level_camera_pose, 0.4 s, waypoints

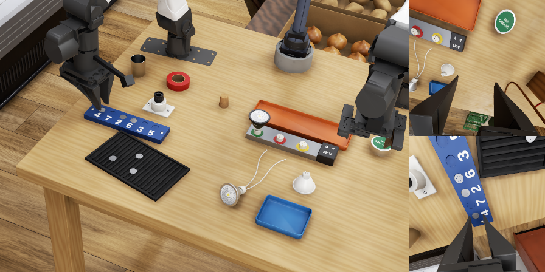R -180 1015 1233, -2 100 -1, -53 -2 -85, 25. L 391 929 1050, -3 100 -6, 96 2 -29, 75. Camera 1054, 4 67 74, 100 -6 0
R455754558498600499447498415025 L598732513497600494596502471075

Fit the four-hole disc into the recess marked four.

R452743558496600498446496416025
